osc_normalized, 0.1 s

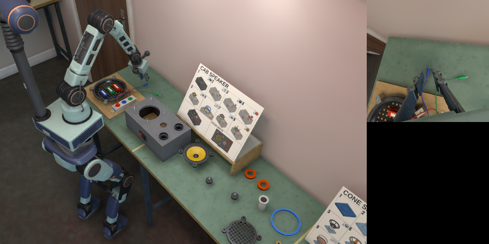R 552 11 76, 38 11 -92, 18 -98 -4, 27. Base. Camera -745 -1190 1532, 56 40 -72, 58 -81 1

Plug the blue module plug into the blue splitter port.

[0.004, 0.001, -0.026, -0.012, -0.042, 0.025, 0.61, 0.000, 0.000, 0.000]
